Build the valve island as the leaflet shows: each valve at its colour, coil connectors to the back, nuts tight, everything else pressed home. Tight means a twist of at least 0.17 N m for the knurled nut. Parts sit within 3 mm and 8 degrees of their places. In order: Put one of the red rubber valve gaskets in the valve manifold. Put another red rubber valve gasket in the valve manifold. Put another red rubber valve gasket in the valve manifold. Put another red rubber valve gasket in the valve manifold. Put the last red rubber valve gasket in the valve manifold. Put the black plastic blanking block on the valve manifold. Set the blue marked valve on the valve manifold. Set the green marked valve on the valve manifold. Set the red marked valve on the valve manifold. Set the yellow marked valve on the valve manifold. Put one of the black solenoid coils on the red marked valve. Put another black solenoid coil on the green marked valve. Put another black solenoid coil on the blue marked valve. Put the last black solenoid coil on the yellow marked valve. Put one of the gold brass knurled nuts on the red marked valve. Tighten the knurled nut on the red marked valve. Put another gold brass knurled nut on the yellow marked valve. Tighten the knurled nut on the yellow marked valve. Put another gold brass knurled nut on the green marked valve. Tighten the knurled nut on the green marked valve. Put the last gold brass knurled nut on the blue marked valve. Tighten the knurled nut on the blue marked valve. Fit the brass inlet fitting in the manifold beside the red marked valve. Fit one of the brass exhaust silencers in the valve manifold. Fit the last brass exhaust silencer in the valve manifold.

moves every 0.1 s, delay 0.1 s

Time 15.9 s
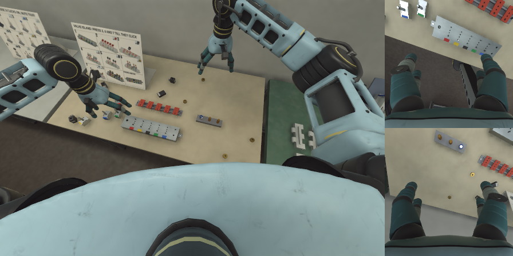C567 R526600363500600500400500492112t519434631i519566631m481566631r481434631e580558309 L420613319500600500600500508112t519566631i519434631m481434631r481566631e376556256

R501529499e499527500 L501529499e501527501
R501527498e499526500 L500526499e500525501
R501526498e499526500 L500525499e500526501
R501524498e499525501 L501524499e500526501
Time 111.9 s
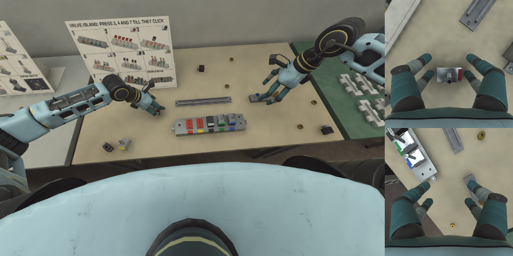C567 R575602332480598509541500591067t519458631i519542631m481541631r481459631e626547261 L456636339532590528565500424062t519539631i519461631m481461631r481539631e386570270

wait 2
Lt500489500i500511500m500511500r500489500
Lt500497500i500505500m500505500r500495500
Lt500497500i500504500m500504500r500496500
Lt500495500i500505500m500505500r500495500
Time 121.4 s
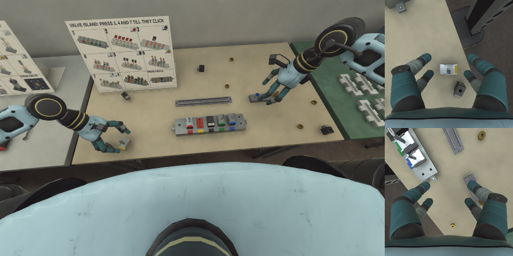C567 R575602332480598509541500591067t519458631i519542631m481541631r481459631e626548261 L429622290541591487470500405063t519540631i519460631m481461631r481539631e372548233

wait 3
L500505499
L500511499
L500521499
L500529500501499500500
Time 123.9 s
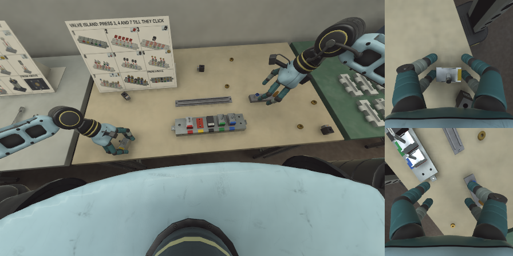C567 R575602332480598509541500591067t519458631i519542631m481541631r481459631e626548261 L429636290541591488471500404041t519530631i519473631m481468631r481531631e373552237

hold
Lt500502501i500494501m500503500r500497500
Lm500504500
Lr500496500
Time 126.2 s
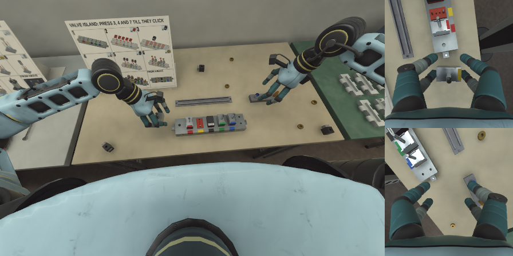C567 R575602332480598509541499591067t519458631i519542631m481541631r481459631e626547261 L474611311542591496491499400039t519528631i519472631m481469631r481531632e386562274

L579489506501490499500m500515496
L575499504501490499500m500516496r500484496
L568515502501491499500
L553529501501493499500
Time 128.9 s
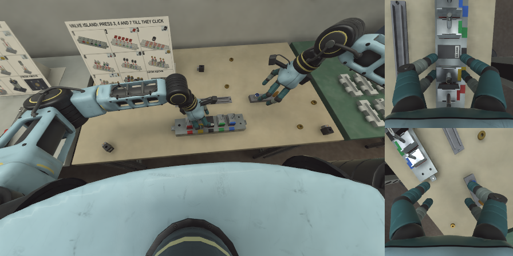C567 R575602332480598509541500591067t519458631i519542631m481541631r481459631e625548261 L513625314542591503508500400039t519528631i519472631m481470631r481530631e416572294

L499507499r500474493
L499506499m500527492r500474492
L499505499
L499505499r500473492
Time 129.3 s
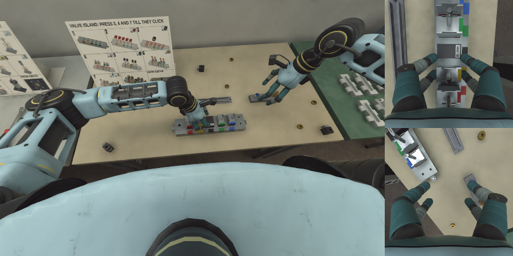C567 R575602332480598509541500591067t519458631i519542631m481541631r481459631e625548261 L513627314542591504508500400039t519528631i519472631m481470631r481530631e416573294

L499505499
Lm500528491
Lr500472492
Lr500472491
Lm500529491r500471491
hold
L500502499t500513500i500488500m500517495r500483495
L500500499t500514500i500486500m500514496r500486496
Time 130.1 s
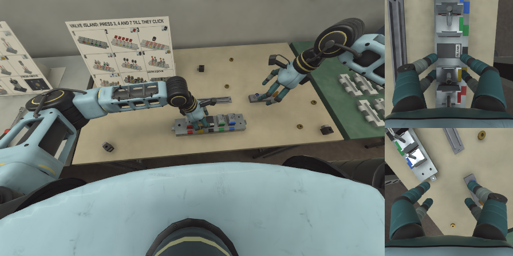C567 R575603332480598509541500591067t519458631i519542631m481541631r481459631e625548261 L513628315542591504508500400040t519528631i519472631m481470631r481530631e416573294

L500499499m500512497r500488497
Lm500510498r500490498
Lm500508498r500492498
Lm500506499r500494499
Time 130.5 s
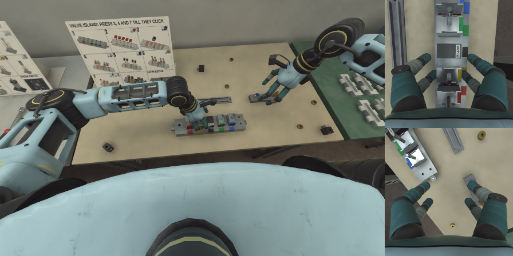C567 R575602332480598509541500591067t519458631i519542631m481541631r481459631e625548261 L513627314542591503508500400066t519541631i519459631m481470631r481531631e416573294

Lm500504499r500496499
Lm500502500r500497500
Lm500500499r500499500
Lm500498500r500501500
Lm500497500r500503500
Lm500495501r500505501
Lm500493501r500507501
Lm500493500r500507500
Lm500495500
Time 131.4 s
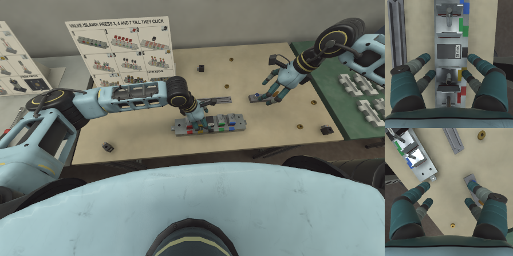C567 R575602332480598509541500591067t519458631i519542631m481541631r481459631e625548261 L513627314542591504508500400067t519541631i519459631m481464631r481536631e416573294

Lm500497500
Lr500502500
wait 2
L499491499t500495500i500505500m500505500r500495500
L497481499
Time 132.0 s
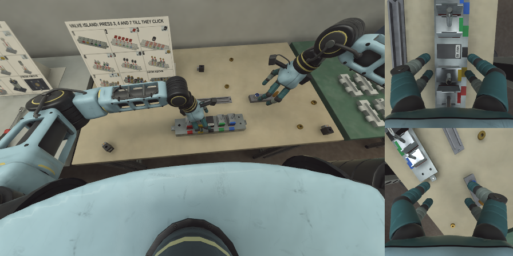C567 R575602332480598509541500591067t519458631i519542631m481541631r481459631e625548261 L513627314542591504508500400067t519541631i519459631m481459631r481541631e416573294

L491465502500498500500
L481453506500496500500t500497500i500504500m500504500r500496500
L465452514500492500500t500493499i500510499m500510499r500490499
L449459521500489500500t500499500i500501500m500501500r500499500e462478486
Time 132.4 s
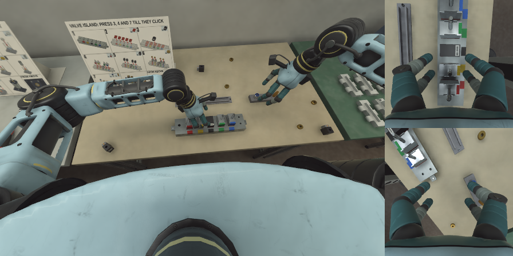C567 R575602332480598509541500591067t519458631i519542631m481541631r481459631e625548261 L511619315542591504510500400057t519537631i519463631m481464631r481537631e414570294

L437472527500486500500t500501500m500498500e455480478
L430483530500484500500r500504500
L427492531500483500500
L425498531500482500500
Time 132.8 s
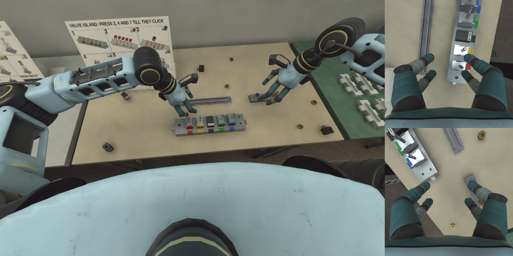C567 R575602332480598509541500591067t519458631i519542631m481541631r481459631e625548261 L495608323542590510523500403054t519535631i519465631m481465631r481535631e401564289

L425503531500482501500
L425507531500482501500
L425509531500483501500
L425510532500483500500
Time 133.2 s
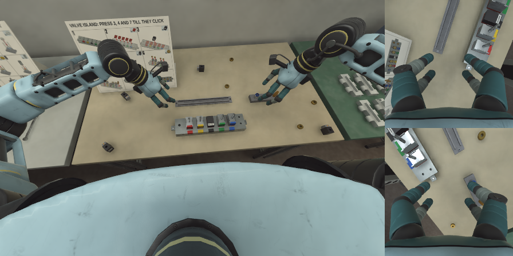C567 R575602332480598509541500591067t519458631i519542631m481541631r481459631e626548261 L472608334539590518541500409055t519536631i519465631m481464631r481536631e389562278

L426510532500483500500e483494476
L426511531500482501500e487494481
L426511531501482501500e490496484
L427512531501482501500e493498488
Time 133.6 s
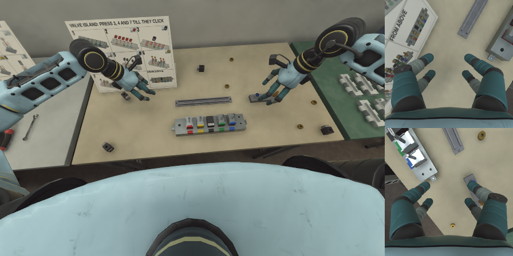C567 R575602332480598509541500591067t519458631i519542631m481541631r481459631e626548261 L449612344536590524557499418055t519536631i519465631m481464631r481536631e383560270

L430516530501483501500
L435521527500485501500
L448527521500488501500
L463531515500491501500
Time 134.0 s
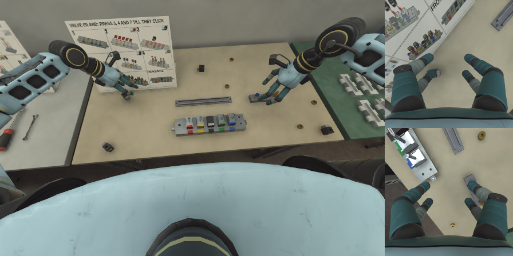C567 R575602332480598509541499591067t519458631i519542631m481541631r481459631e626548261 L427616355530590530571500430055t519536631i519465631m481464631r481536631e381560267

L479528508
L490522503501497500500
L497513501
hold
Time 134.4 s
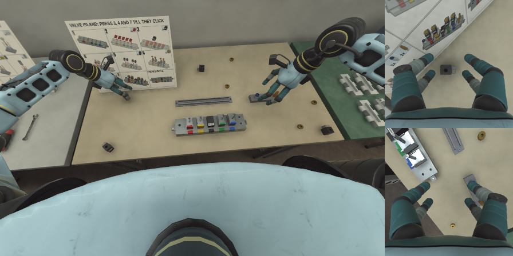C567 R575602332480598509541500591067t519458631i519542631m481541631r481459631e626548261 L417626359528591532576500436055t519536631i519465631m481464631r481536631e383563268

hold
hold
hold
hold
hold
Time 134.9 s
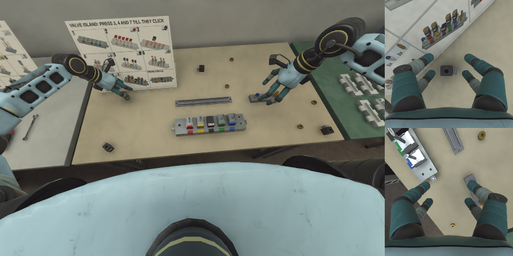C567 R575602332480598509541500591067t519458631i519542631m481541631r481459631e626548261 L417627359528590533577500436055t519536631i519465631m481464631r481536631e383564268

L501504499
L501510499
L501518499
L500523499
L500521499
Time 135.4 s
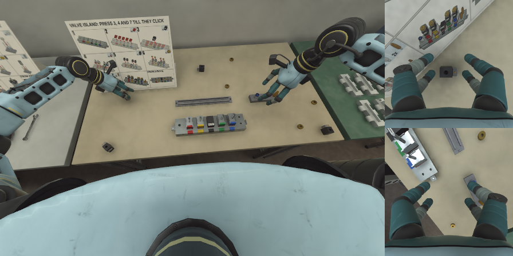C567 R575602332480598509541500591067t519458631i519542631m481541631r481459631e626548261 L417631359528590533577500436055t519536631i519465631m481464631r481536631e383565268

L499516499
L500509499
hold
hold
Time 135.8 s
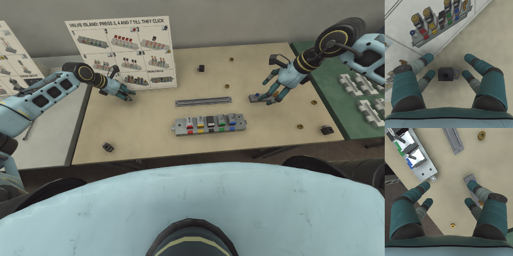C567 R575602332480598509541500591067t519458631i519542631m481541631r481459631e626548261 L417636359528590533577500436055t519536631i519465631m481464631r481536631e384567269

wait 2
Lt500490500i500505500m500510500r500490500
hold
Lt500495500i500505500m500505500r500495500
Lt500497500i500505500m500505500r500496500
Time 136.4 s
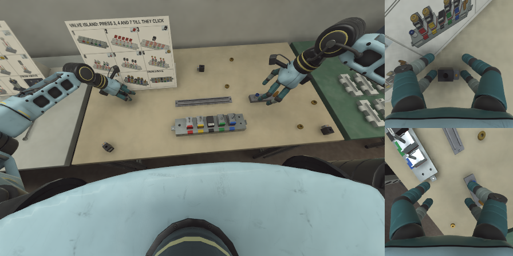C567 R575602332480598509541500591067t519458631i519542631m481541631r481459631e626548261 L417636359528590533577500436045t519529631i519467631m481470631r481530631e384567269

Li500505500m500501500r500497500
Lt500499500i500502500m500502500r500498500
Lt500496499i500506498m500507498r500493498
Lt500493498i500510497m500513497r500488497
Lt500493498i500512497m500514496r500487497
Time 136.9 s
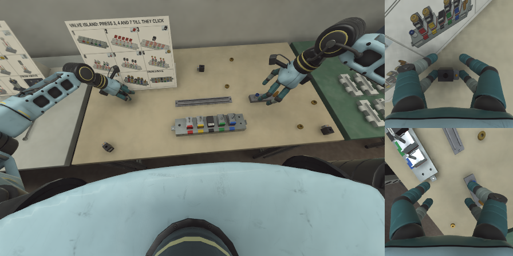C567 R575602332480598509541500591067t519458631i519542631m481541631r481459631e626548261 L417636359528590533577500436037t519526631i519473631m481472631r481528631e384567269

Lt500502501i500499501m500502500r500499500
Lr500498501
Lm500502500
Lm500503500
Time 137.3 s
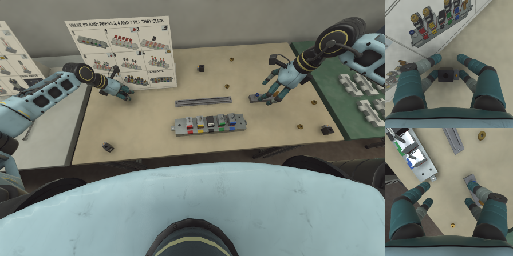C567 R575602332480598509541500591067t519458631i519542631m481541631r481459631e626548261 L417636359528590533577500436029t519523631i519478630m481472631r481528631e384567269

Lt500501500
Lm500504500r500496499
L501495499500501501500m500505499
L503488497500505501500r500495499
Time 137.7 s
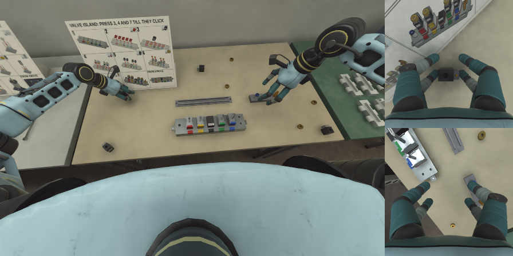C567 R575602332480598509541500591067t519458631i519542631m481541631r481459631e626548261 L417636359528590533577500436034t519525631i519475631m481472632r481527632e384567269

L511481493500516500500r500495499
L522477487500533500500m500505499e502494507
L533478482500549500500m500506499r500494498e506494512
L541479478500560500500
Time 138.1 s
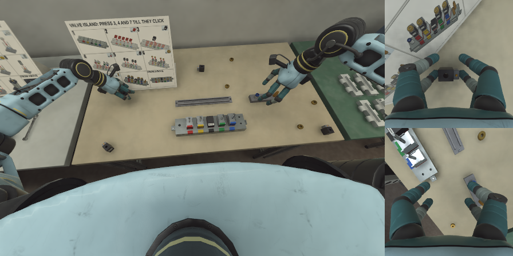C567 R575602332480598509541500591067t519458631i519542631m481541631r481459631e626548261 L420631357531591529567500426034t519525631i519475631m481473632r481527632e384566269

L545482476499566500500r500494498
L546482476499569499500m500507498r500493498
L547483475499570499500r500493499
L548483475499570499500
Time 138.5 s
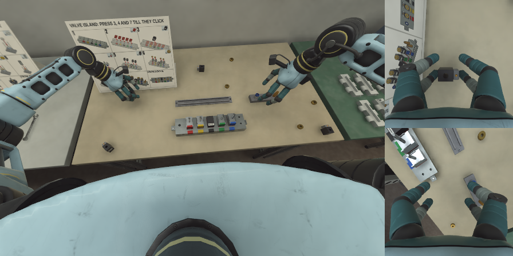C567 R575602332480598509541500591067t519458631i519542631m481541631r481459631e626548261 L435625349542591500498500400035t519525631i519475631m481473631r481527631e390565278

L549483474499570500500m500508498e537496538
L549483474499569500500r500492499e540493538
L549483474499569500500e543491537
L549483474499569500500r500491498
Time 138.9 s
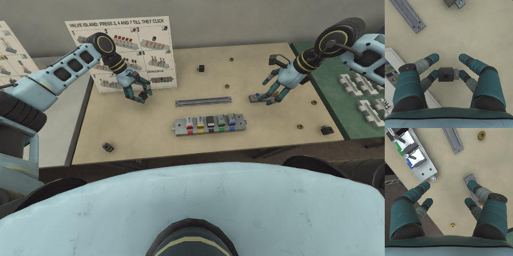C567 R575602331480598509541499591067t519458631i519542631m481541631r481459631e626548261 L448621342533591474438500422035t519525631i519475631m481473631r481527631e398565286

L550483473499570500500m500509499
L550483473499570500500r500491498e549484529
L550483472499570500500r500491498e549472527
L549484472500569501500e548462523
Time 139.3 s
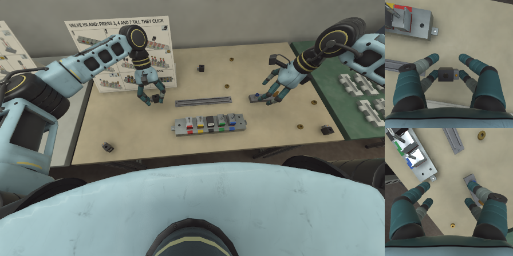C567 R575602331480598509541500591067t519458631i519542631m481541631r481459631e626548260 L462616333506591458401500485035t519525631i519475631m481473631r481527631e412562296

L548484471500568501500m500510498r500490498e549459519
Re500500502 L547484471500568501500e552459515
L546484470499567500500m500510497e552460510
L545485471499566500500e548467505
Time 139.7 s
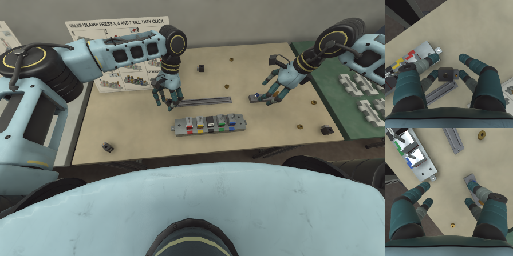C567 R575602331480598509541500591067t519458631i519542631m481541631r481459631e625548261 L479610324472591468423499564035t519525631i519475631m481473632r481527631e431547303

L541488473499561500500m500511497r500489497e544469501
L535494476500553500500e538477499
L525501482500539500500
L514507489500523500500m500511497
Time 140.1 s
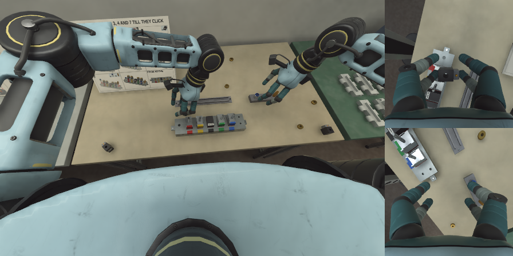C567 R575602332480598509541500591067t519458631i519542631m481541631r481459631e625548261 L491607316458590491478500598035t519525631i519475631m481473631r481527631e443538303

L506509494r500488497
hold
Lm500512497
hold
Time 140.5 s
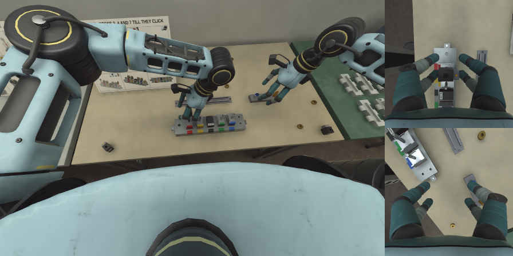C567 R575602332480598509541500591067t519458631i519542631m481541631r481459631e625548261 L494609314457590497492500600035t519525631i519475631m481473631r481527631e445539303

hold
Lr500487497
Lm500513497
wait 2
L499501499m500513496
L498502499r500486496
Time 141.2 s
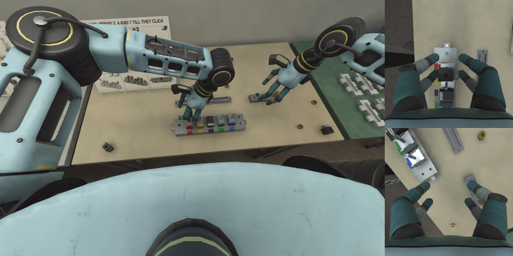C567 R575602332480598509541500591067t519458631i519542631m481541631r481459631e625548261 L494609314457590497492500600035t519525631i519475631m481473631r481527631e445539303

L498504498m500514496
L498505498
L498506498
L498507499
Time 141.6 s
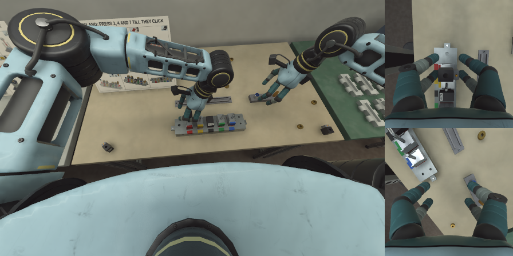C567 R575602332480598509541500591067t519458631i519542631m481541631r481459631e625548261 L494611314457590497492500600035t519525631i519475631m481473631r481527631e445540303

L499507499r500485496
L499507499m500515496
L499507499
L499507499
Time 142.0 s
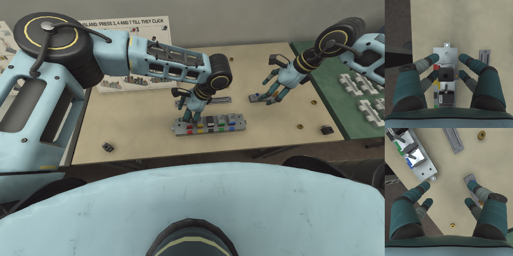C567 R575602332480598509541500591067t519458631i519542631m481541631r481459631e625548261 L494614314457590497492500600035t519525631i519475631m481473631r481527631e445541303

L499507499
L499507499
L499507499r500484496
L499507499m500516496
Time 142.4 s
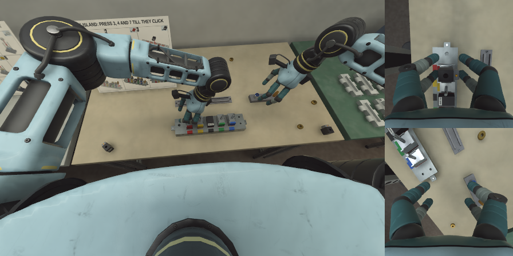C567 R575602332480598509541500591067t519458631i519542631m481541631r481459631e625548261 L494616314457590497492500600035t519525631i519475631m481473631r481527631e445542303

L500507499
L500507499
L500507499
L500507499
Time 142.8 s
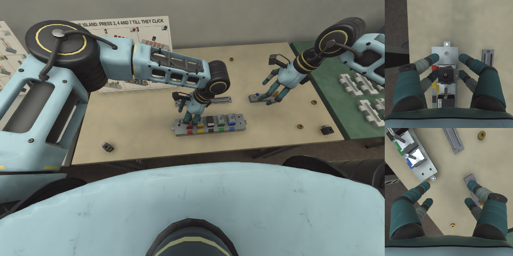C567 R575602332480598509541500591067t519458631i519542631m481541631r481459631e625548261 L494618314457590497492500600035t519525631i519475631m481474631r481526631e446544304

L500507499m500517496r500483496
L500506499
hold
L499502498r500483495
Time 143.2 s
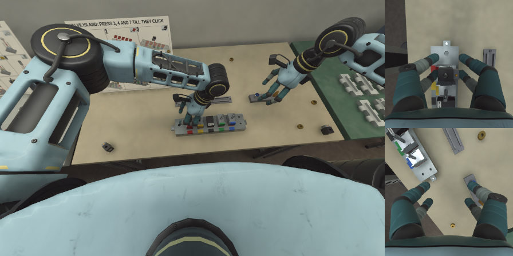C567 R575602332480598509541500591067t519458631i519542631m481541631r481459631e625548261 L494620314457590497492500600035t519525631i519475631m481473631r481526631e446545304

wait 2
Lm500518495
Lr500482495
hold
Lt500512500i500488500m500506498r500494497
L500500499m500504498r500496497
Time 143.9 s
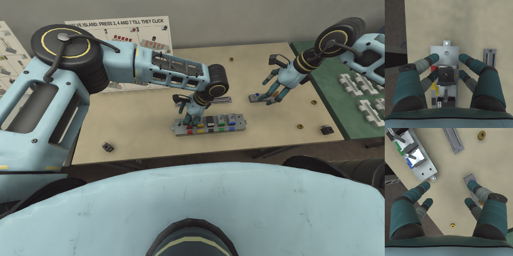C567 R575602332480598509541500591067t519458631i519542631m481541631r481459631e625548261 L494620314457590497492500600038t519528631i519473631m481474631r481527631e446545304

Lm500502498r500498498
L500499499m500500499r500499499
Lt500501500m500498499r500501499
Lm500497500r500502500
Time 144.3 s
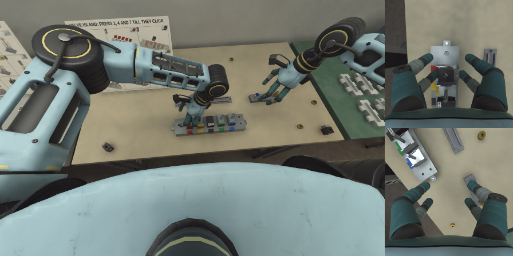C567 R575602332480598509541500591067t519458631i519542631m481541631r481459631e625548261 L494621314457590497492500600058t519537631i519463631m481472630r481528630e446545304

L499499499m500496500r500503500
Lm500493501r500506501
Lm500493501r500507501
hold
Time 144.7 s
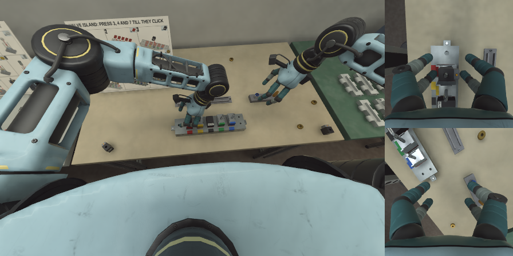C567 R575602332480598509541500591067t519458631i519542631m481541631r481459631e625548261 L494620314457590497492500600058t519537631i519463631m481467631r481532630e446545304

hold
hold
L498500499r500501500
hold
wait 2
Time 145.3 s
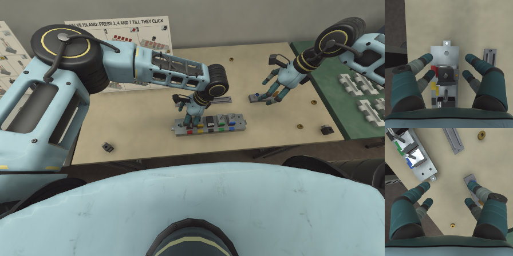C567 R575602332480598509541500591067t519458631i519542631m481541631r481459631e625548261 L493621314457590497492500600058t519537631i519463631m481464631r481536631e446545304

hold
L499490499t500499500i500501500m500501500
L497481498500497500500e496487499
L486475496500482500500
R499499499 L472477493500464500500
